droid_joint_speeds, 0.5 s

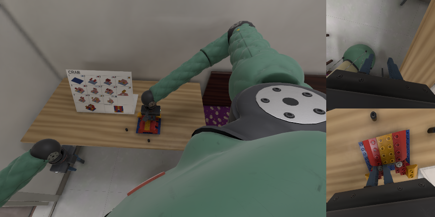R joints 74 59 -117 123 57 -62 -63, 516 -281 789, 0 0 -100, 67 74 0, 14. L joints 43 52 -76 126 53 -86 119, 522 186 832, 0 0 -100, 74 -68 0, 40. Torso joints 803. Head -39 54. Camera 118 -47 1551, 45 -37 -82, -63 -78 0

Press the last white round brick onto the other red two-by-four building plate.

[0.00, 0.00, 0.00, 0.00, 0.00, 0.00, 0.00, 0.77, 0.00, 0.00, 0.00, 0.00, 0.00, 0.00, 0.00, 0.63, 0.000, 0.00, 0.00]
